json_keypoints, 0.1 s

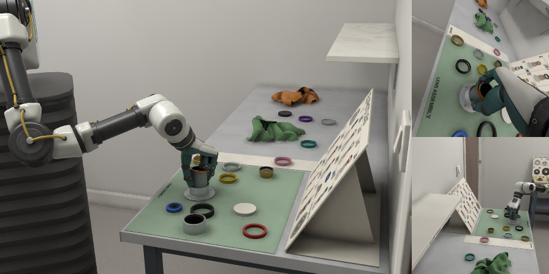R 443 -321 46, 0 0 -100, 86 51 0, 38, tips 16 19 124, 24 71 125, 6 73 124, -10 43 56, -22 41 51. Base. Camera 159 -1483 604, 24 91 -34, 96 -27 -3
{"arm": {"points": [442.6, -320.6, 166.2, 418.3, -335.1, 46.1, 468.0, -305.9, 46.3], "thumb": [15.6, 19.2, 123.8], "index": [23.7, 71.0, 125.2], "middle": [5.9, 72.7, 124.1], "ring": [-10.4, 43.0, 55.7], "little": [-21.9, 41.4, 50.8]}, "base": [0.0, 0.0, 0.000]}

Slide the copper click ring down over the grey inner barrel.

{"arm": {"points": [442.6, -321.6, 162.3, 423.5, -332.2, 42.3, 460.9, -310.7, 42.3], "thumb": [14.6, 24.2, 123.8], "index": [23.7, 69.9, 125.2], "middle": [5.9, 70.7, 124.1], "ring": [-10.6, 43.3, 55.5], "little": [-21.4, 41.4, 50.7]}, "base": [0.0, -0.1, 0.000]}
